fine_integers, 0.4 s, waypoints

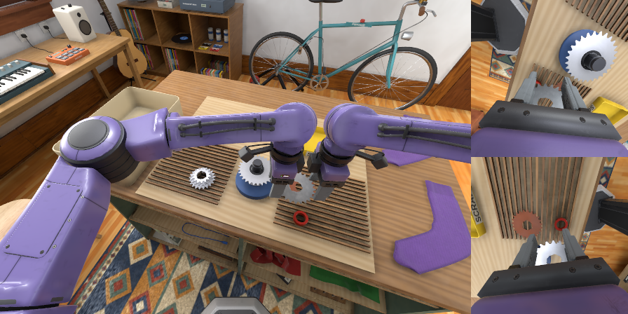R 415 -217 968, 0 -2 -100, -100 7 0, 51. L 423 -106 968, 1 2 -100, 100 -7 1, 51. Base. Head 0 50. Camera 127 -1 1431, 64 0 -77, 0 -100 0
41476,-21741,96826,21260,-22887,197,5116,42283,-10593,96836,-22928,-21316,-310,5068,0,0,0,-17,8712

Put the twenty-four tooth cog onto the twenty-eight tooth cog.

47488,-14751,96826,21495,-22941,25,5021,48293,-4603,96836,-22940,-21463,45,4974,36,0,6,15,8713
